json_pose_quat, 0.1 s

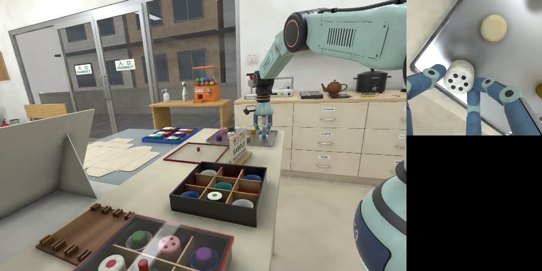R 322 -590 38, 0 1 -100, 21 -98 -1, 26, tips 0 -49 147, 7 3 148, -7 3 148. Base. Camera 206 392 320, 38 -88 -27, -92 -38 -7
{"arm": {"position": [0.322, -0.590, 0.038], "rotation": [0.005, -0.995, -0.104, 0.001], "gripper": 0.026, "thumb": [0.000, -0.049, 0.147], "index": [0.007, 0.003, 0.148], "middle": [-0.007, 0.003, 0.148]}, "base": [0.000, 0.000, 0.000]}

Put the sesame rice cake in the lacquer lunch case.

{"arm": {"gripper": 0.011, "thumb": [0.000, -0.047, 0.147], "index": [0.001, 0.001, 0.144], "middle": [-0.001, 0.001, 0.144]}}
